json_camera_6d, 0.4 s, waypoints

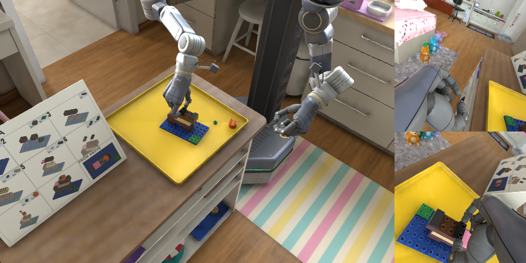R -54 -68 1143, 6 63 77, -54 67 -51, 19, tips 16 23 105, 17 69 107, 6 45 63, -10 43 56, -22 42 50. L 235 -20 1006, -83 28 49, 13 -75 65, 4, tips 17 -33 106, 18 -61 108, 7 -43 74, -10 -41 66, -22 -40 59. Base. Camera 916, 3 -64 -77
{"right": {"position": [-0.054, -0.068, 1.143], "rotation": [0.842, 0.382, -0.381, -0.536, 0.674, -0.508], "gripper": 0.019, "thumb": [0.016, 0.023, 0.105], "index": [0.017, 0.069, 0.107], "middle": [0.006, 0.045, 0.063], "ring": [-0.010, 0.043, 0.056], "little": [-0.022, 0.042, 0.050]}, "left": {"position": [0.235, -0.020, 1.006], "rotation": [-0.549, -0.598, -0.584, 0.132, -0.752, 0.645], "gripper": 0.004, "thumb": [0.017, -0.033, 0.106], "index": [0.018, -0.061, 0.108], "middle": [0.007, -0.043, 0.074], "ring": [-0.010, -0.041, 0.066], "little": [-0.022, -0.040, 0.059]}, "base": [0.000, 0.000, 0.000]}

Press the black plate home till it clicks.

{"right": {"position": [-0.054, -0.069, 1.142], "rotation": [0.842, 0.382, -0.381, -0.536, 0.674, -0.509], "gripper": 0.024, "thumb": [0.016, 0.020, 0.106], "index": [0.017, 0.074, 0.108], "middle": [0.007, 0.044, 0.072], "ring": [-0.010, 0.041, 0.062], "little": [-0.022, 0.040, 0.057]}, "left": {"position": [0.235, -0.021, 1.006], "rotation": [-0.549, -0.598, -0.585, 0.132, -0.752, 0.645], "gripper": 0.004, "thumb": [0.017, -0.033, 0.106], "index": [0.019, -0.061, 0.107], "middle": [0.007, -0.043, 0.074], "ring": [-0.010, -0.040, 0.066], "little": [-0.021, -0.040, 0.059]}, "base": [0.000, 0.000, 0.000]}
